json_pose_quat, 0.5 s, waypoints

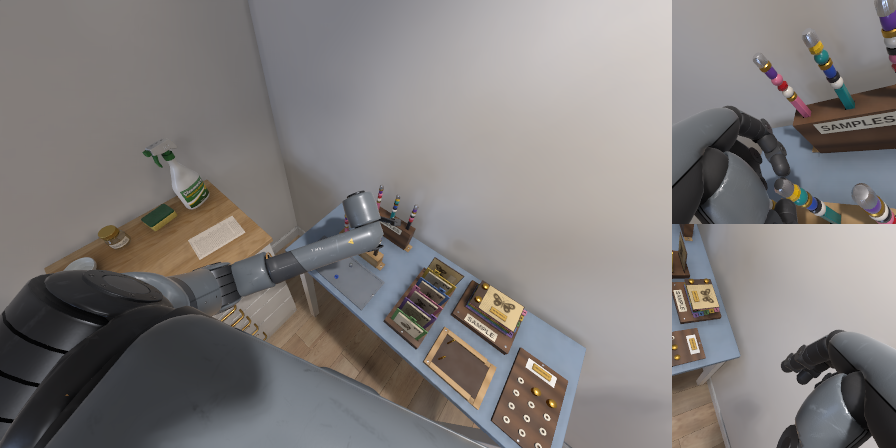R 253 -681 1362, -26 -12 -96, 93 24 -28, 96, tips 17 -13 122, 29 106 123, 6 107 125, -18 107 121. L 570 115 959, -1 0 -100, -97 -25 1, 10, tips 17 -28 107, 26 -65 109, 6 -43 75, -13 -40 67. Base. Head 22 53. Camera 119 27 1559, 56 22 -80, 37 -93 0
{"right": {"position": [0.253, -0.681, 1.362], "rotation": [0.066, -0.605, -0.783, 0.126], "gripper": 0.096, "thumb": [0.017, -0.013, 0.122], "index": [0.029, 0.106, 0.123], "middle": [0.006, 0.107, 0.125], "ring": [-0.018, 0.107, 0.121]}, "left": {"position": [0.570, 0.115, 0.959], "rotation": [0.003, 0.791, -0.611, -0.002], "gripper": 0.010, "thumb": [0.017, -0.028, 0.107], "index": [0.026, -0.065, 0.109], "middle": [0.006, -0.043, 0.075], "ring": [-0.013, -0.040, 0.067]}, "base": [0.000, 0.000, 0.000], "head": [0.381, 0.923]}

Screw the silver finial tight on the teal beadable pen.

{"right": {"rotation": [0.064, -0.605, -0.784, 0.123], "index": [0.029, 0.106, 0.124]}, "left": {"position": [0.568, 0.115, 0.959], "rotation": [0.001, 0.947, -0.320, -0.004]}, "head": [0.380, 0.922]}
